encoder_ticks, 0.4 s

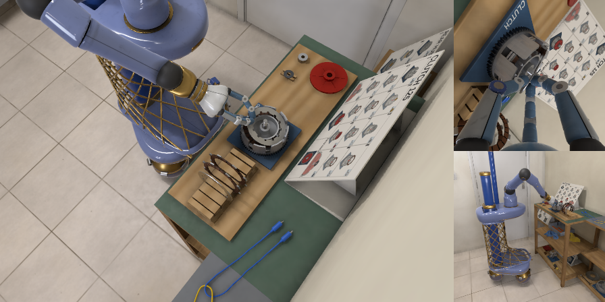R joints 84 58 60 129 -38 -12 -35, 546 -104 918, 78 33 -53, 49 19 85, 4, tips 0 -10 147, 8 6 147, -7 7 147. Torso joints 539. Base. Camera 859 -518 1838, -29 29 -91, 78 63 -5
3003,2712,2730,3520,1619,1906,1650,4,0,-10,147,8,6,147,-7,7,147,539,0,0,2048

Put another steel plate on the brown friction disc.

2993,2605,2738,3522,1683,1998,1694,21,0,-20,146,15,9,147,-16,9,146,539,0,0,2048
